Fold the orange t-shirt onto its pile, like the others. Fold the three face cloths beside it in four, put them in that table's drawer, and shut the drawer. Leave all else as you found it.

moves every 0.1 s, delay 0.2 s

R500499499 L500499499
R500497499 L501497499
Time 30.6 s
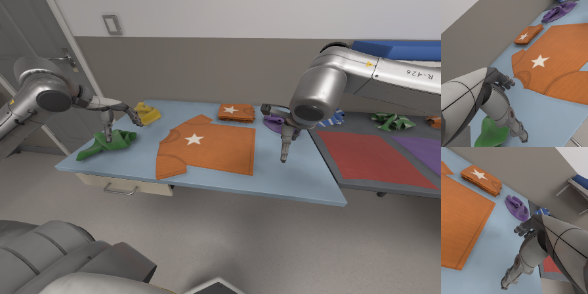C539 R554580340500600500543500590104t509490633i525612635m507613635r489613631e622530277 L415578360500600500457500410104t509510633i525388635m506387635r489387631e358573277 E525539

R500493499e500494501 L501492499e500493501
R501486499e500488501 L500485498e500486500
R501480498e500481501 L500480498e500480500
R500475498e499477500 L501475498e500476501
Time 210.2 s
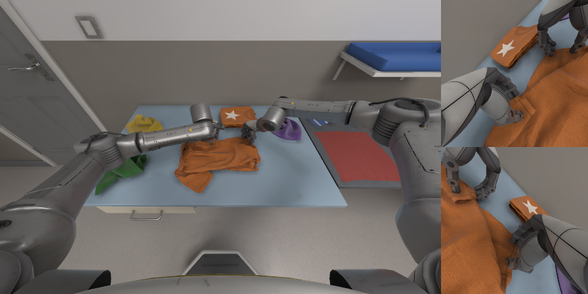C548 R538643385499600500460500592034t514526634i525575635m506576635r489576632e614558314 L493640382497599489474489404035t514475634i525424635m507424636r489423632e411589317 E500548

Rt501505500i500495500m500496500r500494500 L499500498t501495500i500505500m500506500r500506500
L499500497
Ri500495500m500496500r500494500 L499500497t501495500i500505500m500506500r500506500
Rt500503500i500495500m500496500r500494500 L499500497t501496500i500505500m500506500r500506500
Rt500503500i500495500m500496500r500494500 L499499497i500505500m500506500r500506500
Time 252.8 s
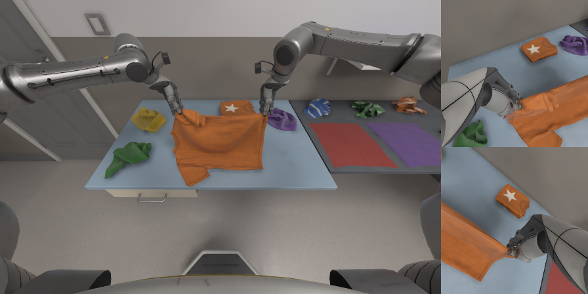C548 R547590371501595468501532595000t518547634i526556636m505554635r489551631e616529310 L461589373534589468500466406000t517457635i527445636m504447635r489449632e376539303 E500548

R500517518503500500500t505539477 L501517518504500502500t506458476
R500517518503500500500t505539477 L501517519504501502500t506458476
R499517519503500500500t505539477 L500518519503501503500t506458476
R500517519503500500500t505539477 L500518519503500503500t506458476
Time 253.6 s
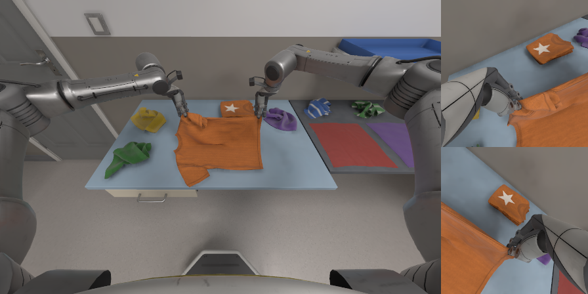C548 R547606388501597474500526597000t518546634i526556636m505554635r489551631e610539316 L461605390526593474500473404000t517457635i527445636m504447635r489449632e385548311 E500548

R500516518503500500500t505539477e487512508 L500517519503501503500t506458476
R500515518t505539477e486511508 L501517519503500503500t506458476
R500513518503500500500t505539478e486512508 L500516519504500502500t506458476
R500515517504500500500t505539478e487515507 L500518519504500502500t506458476
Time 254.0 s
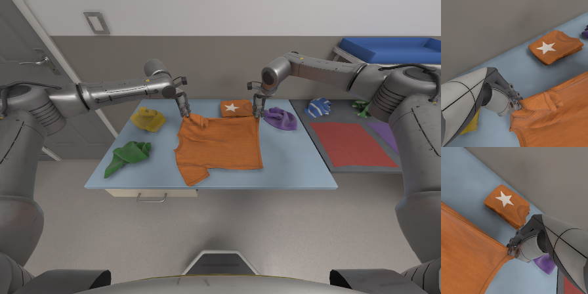C548 R547613397501597477500523597000t518546634i526556636m505554635r489551631e605544319 L461613399522595478500477403000t517457635i527445636m504447635r489449632e391552315 E500548

R500515517504500500500t505539477e486513508 L501518519504500503500t506458476
R500514517503500500500t505539477 L501517519504501503500t506458476
R500512517504500500500t505539477 L500516519504501503500t506458476
R500513517504500500500t505539478 L500517519504500503500t506458476
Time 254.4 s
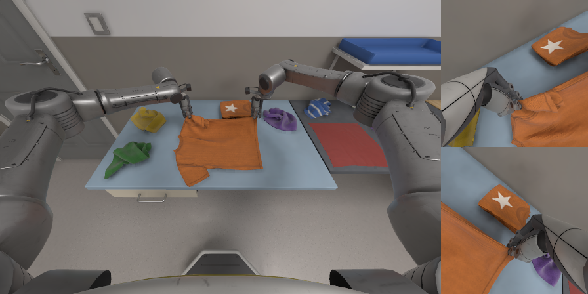C548 R547620405501598481500519598000t518546634i526556636m505554635r489551631e601549321 L461621408518597482500482402000t517457635i527445636m504447635r489449632e398556319 E500548

R500512517504501500500t505539478 L501516519505500503500t506458476
R500513517504500500500t505539477 L501517519505500503500t506458476
R500511516504500500500t505539477 L500517519505500504500t506458476
R500511516504500500500t505539477 L500517519504500504500t506458476
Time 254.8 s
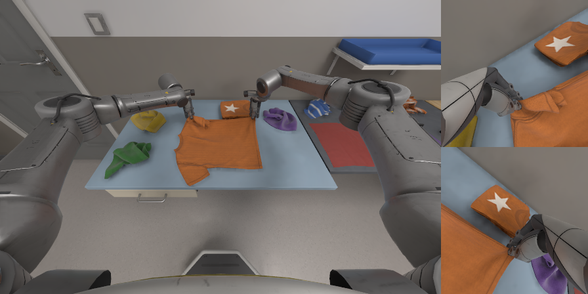C548 R547627414501599486500514599000t518546634i526556636m505554635r489551631e594555324 L461629418514598488500488401000t517457635i527445636m504447635r489449632e407563323 E500548

R500510516504500500500t505539478 L501516519504500503500t506458476
R500510515505500500500t505539478 L501516519505500503500t506458476
R500507513505500500500t505539478 L501515516505500503500t506458476
R500505509504500500500t505539477 L500511512504500502500t506458476
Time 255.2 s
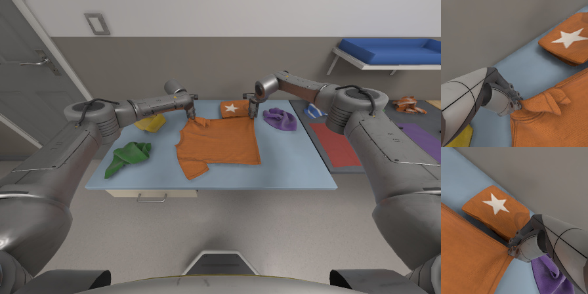C548 R547632422501600491500509600000t518546634i526556636m505554635r489551631e588559326 L461637427509599493500493400000t517457635i527445636m504447635r489449632e418568325 E500548

R500502504t505539477 L500506506503500501500t506458476
Rt505539477 L500502501t506458476
R500499499501500500500t505539478 Lt506458476
Rt505539478 Lt506458476
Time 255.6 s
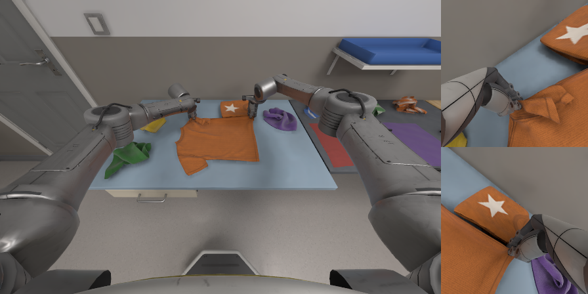C548 R547634425501600494500506600000t518546634i526556636m505554635r489551631e585561326 L461641431507600496500496400000t517457635i527445636m504447635r489449632e423571326 E500548

R500499498t505539478 Lt506458476
Rt505539477 Lt506458476
Rt505539477 Lt506458476
Rt505539477 Lt506458476
Rt505539478 Lt506458476
R499497498t505539478 L500498497t506458476
Rt505539478 Lt506458476
Rt505539477 L499498497t506458476
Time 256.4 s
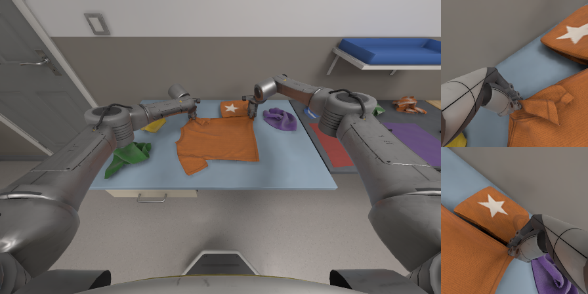C548 R547634425501600494500506600000t518546634i526556636m505554635r489551631e585561326 L461641431507600497500497400000t517457635i527445636m504447635r489449632e423571326 E500548

Rt505539477 Lt506458476
Rt505539478 Lt506458476
Rt505539478 Lt506458476
Rt505539478 Lt506459477i491525487
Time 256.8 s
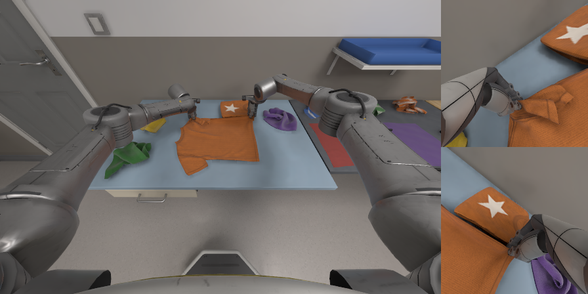C548 R547633425501600494500506600000t518546634i526556636m505554635r489551631e585561326 L461641431507600497500497400000t517457635i527445636m504447635r489449632e423571326 E500548

Rt505539477 L500499499t503473486i495513494m501503496r500493500
Rt505539477 L499500500t499498497i498496499m502489500r500486500
Rt505539478 Lt497515500i498485499m501485500r500481501
Rt505539478 Lt497519501i499481500m502484501r500488500
Rt505539478 Lt497519501i499484499m502485500r500490500
Rt505539477 Lt499507500i499494499m501492500
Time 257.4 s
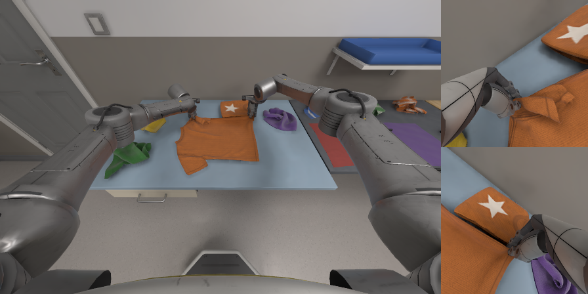C548 R547633425501600494500506600000t518546634i526556636m505554635r489551631e585561326 L460641432507600497500497400001t518457633i526439636m505438635r489436632e424571326 E500548

Rt505539477 Li499500499m500497500
Rt505539478
Rt505539478 Li500501501
Rt505539478 Lt500499500
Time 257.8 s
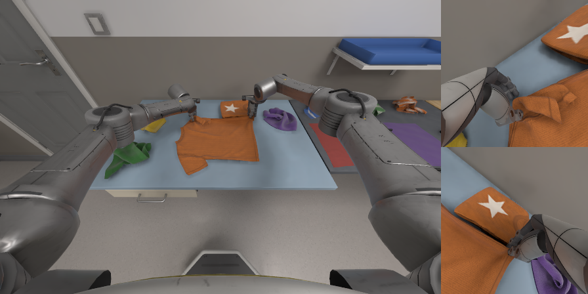C548 R547633425501600494500506600000t518546634i526556636m505554635r489551631e585561326 L460641432507600497500497400031t515473634i525426635m507426635r489426632e424571326 E500548

Rt505539477
Rt505539477
Rt505539478
Rt505539478
Rt505539478
Rt505539477
Rt505539477 L500497498
Rt505539478 L499493501501501502500
Rt505539478 L498489504502502503500
Rt505539478 L497484505502503504500
Rt505539477 L497481504502504504500
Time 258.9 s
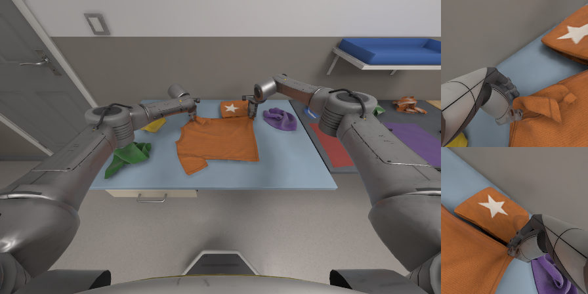C548 R547633425501600494500506600000t518546634i526556636m505554635r489551631e585561326 L460639433505600498499498400030t515472634i525426636m506426635r489426632e425570326 E500548

Rt505539477 L497479501502506503500
Rt505539478 L497479497501507502500
Rt505539478 L496479494501508501500
Rt505539478 L497479491500508500500e488487499
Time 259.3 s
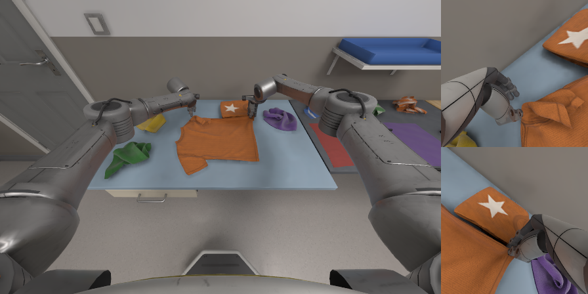C548 R547633425500600494500506600000t518546634i526556636m505554635r489551631e585561326 L459632435500600500492500400030t515472634i525426636m506426635r489426632e423566327 E500548

Rt505539477 L497479488500509500500e484485497
Rt505539477 L498480485500509500500
Rt505539478 L498484485499507500500
Rt505539478 L499489488499504500500
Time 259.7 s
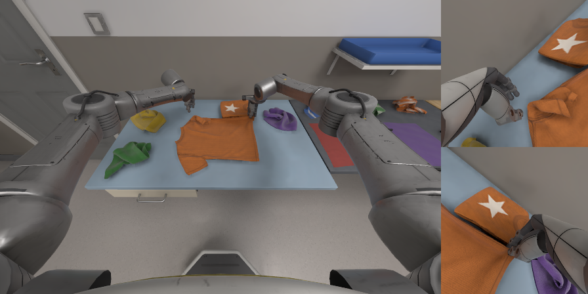C548 R547633425500600494500506600000t518546634i526556636m505554635r489551631e585561326 L458623431500600501479501402030t515472634i525426636m506426635r489426632e413559325 E500548

Rt505539478 L500494493500502500500
Rt505539477
Rt505539477
Rt505539478
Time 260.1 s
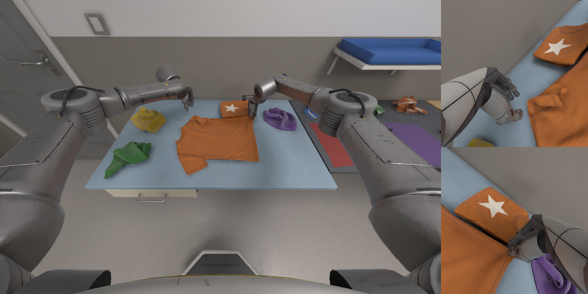C548 R547633425501600494500506600000t518546634i526556636m505554635r489551631e585561326 L457620428499600501474500403030t515472634i525426636m506426635r489426632e410558324 E500548

Rt505539478
Rt505539478
Rt505539477
Rt505539477
Rt505539478 L501499499
Rt505539478
Rt505539478
Rt505539477
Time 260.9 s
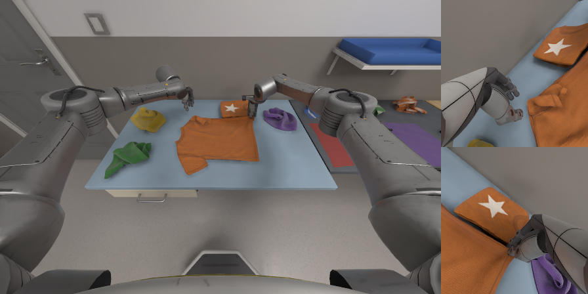C548 R547633425501600494500506600000t518546634i526556636m505554635r489551631e585561326 L457620428499600501474500403030t515472634i525426636m506426635r489426632e410558324 E500548

Rt505539477
Rt505539478 Lt500501500i500499499r500499500
Rt505539478 L504500497500502499500t500502500i500498499m500498500r500498500
Rt505539478 L509501494502506498500i500498500
Rt505539477 L514503491504509498500
Rt505539477 L518505489505512497500
Rt505539478 L520508488505514497500
